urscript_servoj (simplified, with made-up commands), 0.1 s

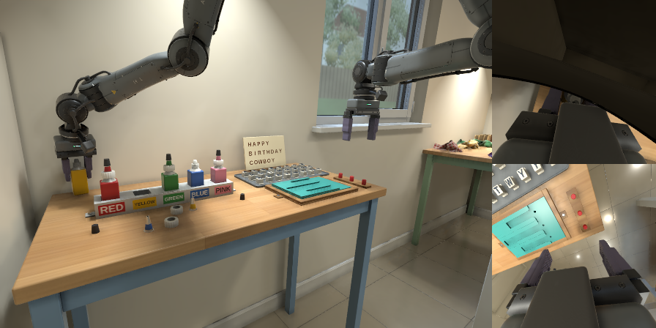R joints -38 -1 2 131 -2 -94 0, 219 -250 180, 0 0 -100, 0 -100 0, 94. L joints 32 5 79 59 30 -57 -83, 390 638 61, 27 12 -95, 40 -92 0, 43. Torso joints 691. Base. Camera -459 378 269, 93 -31 -22, -31 -95 2
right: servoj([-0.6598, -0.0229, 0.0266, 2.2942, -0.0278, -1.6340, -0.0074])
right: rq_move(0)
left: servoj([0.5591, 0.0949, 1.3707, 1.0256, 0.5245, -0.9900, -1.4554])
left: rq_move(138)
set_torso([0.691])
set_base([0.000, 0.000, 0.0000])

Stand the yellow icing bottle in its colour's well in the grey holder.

left: servoj([0.5195, 0.0590, 1.2842, 1.1259, 0.5711, -1.0970, -1.5186])
left: rq_move(160)
set_base([0.000, 0.000, 0.0003])
